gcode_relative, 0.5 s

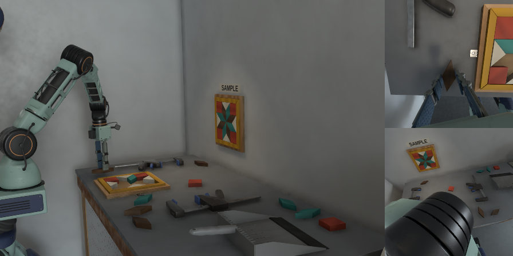R 381 347 56, 1 1 -100, 27 -96 -1, 37. Base. Camera 12 -1453 472, 41 90 -14, 91 -42 -3

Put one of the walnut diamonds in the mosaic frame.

G91 G1 X26.7 Y-95.7 Z19.7 A-0.6 B-2.0 C-34.4 S28.4
